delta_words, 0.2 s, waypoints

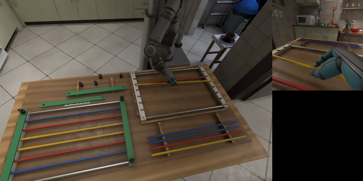R 250 558 456, 71 70 -1, 9 -11 -99, 0, tips 12 30 104, 13 48 105, 5 35 61. Base. Camera 612, 5 82 58, 100 -6 0

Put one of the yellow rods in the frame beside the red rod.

R right 2 down 5 near 1 ccw 2t501502499i500498499m500501500 B500499500
